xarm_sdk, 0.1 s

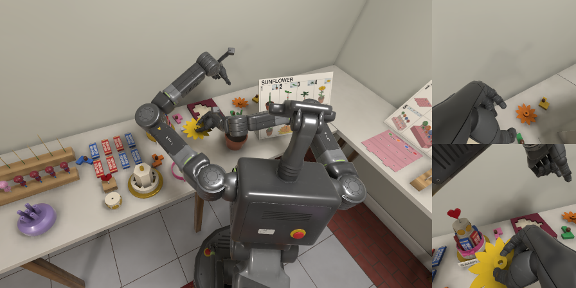R 405 287 155, -2 71 -71, 100 3 0, 11, tips 15 27 125, 15 63 126, 7 44 66, -10 42 58, -22 41 53. L 648 172 244, 15 -57 -81, -96 -27 1, 24, tips 15 -20 125, 15 -74 126, 7 -43 74, -10 -40 66, -21 -39 59. Base. Camera -300 252 886, 64 -5 -76, 3 -100 8
right.set_servo_cartesian([405.0, 286.8, 154.7, 179.8, -45.0, 91.9])
right.set_gripper_position(101)
right.move_thumb(15.1, 27.0, 124.6)
right.move_index(15.3, 62.9, 125.5)
right.move_middle(6.7, 43.9, 66.2)
right.move_ring(-10.4, 41.9, 58.3)
right.move_little(-21.8, 40.6, 53.2)
left.set_servo_cartesian([647.8, 171.6, 244.3, 179.4, -36.2, -74.1])
left.set_gripper_position(211)
left.move_thumb(15.0, -19.8, 124.5)
left.move_index(15.2, -73.8, 125.8)
left.move_middle(6.6, -43.4, 74.0)
left.move_ring(-9.8, -40.0, 65.8)
left.move_little(-21.1, -39.2, 59.4)
base.move(0.0, 0.0, 0.0)

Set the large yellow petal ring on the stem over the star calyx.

right.set_servo_cartesian([407.6, 270.9, 210.1, 179.6, -44.8, 89.8])
right.set_gripper_position(0)
right.move_thumb(16.4, 33.7, 122.9)
right.move_index(15.8, 56.0, 124.3)
right.move_middle(6.3, 44.0, 65.8)
right.move_ring(-10.4, 41.9, 59.3)
right.move_little(-21.2, 40.6, 53.7)
left.set_servo_cartesian([647.7, 171.7, 244.2, 179.4, -36.1, -74.1])
left.move_thumb(15.2, -19.4, 124.5)
left.move_index(15.2, -73.7, 125.8)
left.move_middle(6.6, -43.4, 74.1)
left.move_ring(-9.8, -40.0, 65.7)
left.move_little(-21.3, -39.7, 59.0)
base.move(0.0, -0.1, 0.0)
